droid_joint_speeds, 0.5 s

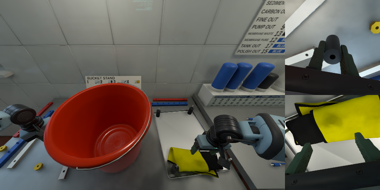R joints 105 67 -104 130 -106 76 -114, 356 -291 107, -1 0 -100, 2 100 0, 84. L joints 105 79 -102 99 85 -71 67, 426 498 99, 1 0 -100, -72 69 0, 28. Torso joints 442. Base. Head 0 40. Camera 179 0 615, 77 0 -64, 0 -100 0

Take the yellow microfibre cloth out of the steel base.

[-0.21, -0.13, -0.16, -0.20, -0.28, -0.26, 0.07, 0.23, 0.32, 0.10, 0.34, 0.11, 0.17, -0.64, -0.03, 0.83, 0.000, 0.000, 0.000, 0.000, 0.00, 0.00]
